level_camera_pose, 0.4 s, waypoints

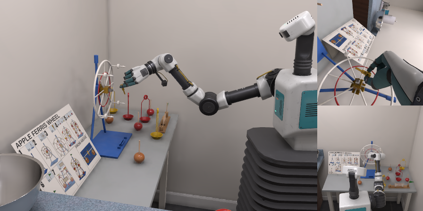R -154 405 1404, -86 48 14, -17 -3 -99, 4, tips 16 33 124, 16 60 126, 7 45 63, -10 42 56, -22 41 51. Base. Camera 738, 1 34 94, 100 -4 0
R462601601414548514483497401004t500500500i500500500m500500500r500500500l500500500 B500500500

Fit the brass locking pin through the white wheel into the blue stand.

R447593607404524516483499401000t501510497i501490497r499500501
